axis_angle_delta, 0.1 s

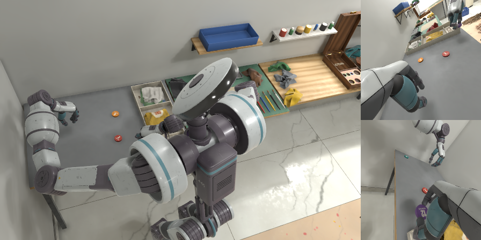R 420 -25 72, 3 2 -100, 78 62 4, 22, tips 24 28 133, 25 88 135, 8 55 84. L 751 280 108, -1 6 -100, -11 99 6, 22, tips 21 -37 153, 30 -79 155, 6 -79 154. Base. Camera -381 511 1531, 45 -42 -78, -58 -81 10

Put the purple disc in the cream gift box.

right position: -0.1 -2.1 0.2; rotation: 0.00 0.00 1.00 7.0; gripper: 1.9; thumb: 0.0 0.2 0.0; index: 0.0 -0.3 -0.1; middle: 0.0 0.0 0.0
left position: 0.0 0.0 0.0; gripper: 2.2; thumb: 0.0 0.0 0.0; index: 0.0 0.0 0.0; middle: 0.0 0.0 0.0
base: 0.0 0.0 0.0
